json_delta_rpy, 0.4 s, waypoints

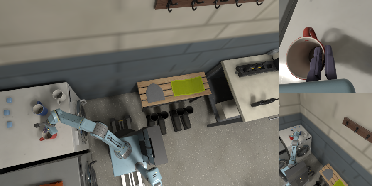R 615 -279 91, 68 34 -65, 44 -90 -1, 8. Base. Camera 119 -72 1446, -19 -26 -95, -97 21 14

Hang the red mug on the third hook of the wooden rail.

{"arm": {"position": {"x": -10.4, "y": 0.1, "z": 39.0}, "rotation": {"roll": -0.7, "pitch": -2.1, "yaw": -1.3}, "grip": 0.00}}
